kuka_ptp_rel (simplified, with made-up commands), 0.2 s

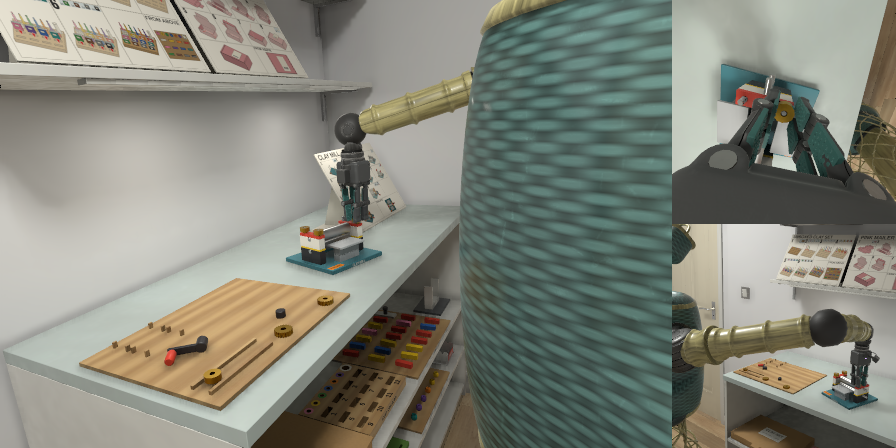R joints 113 47 58 91 -74 -76 125, 816 -323 117, 0 -1 -100, -100 -5 0, 22. Torso joints 621. Base. Camera -102 480 395, 76 -60 -24, -63 -77 -7

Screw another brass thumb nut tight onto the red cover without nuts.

PTP_REL {A1 0.96, A2 -0.43, A3 -1.66, A4 -0.06, A5 0.99, A6 0.86, A7 21.38}
GRIP(12.9)
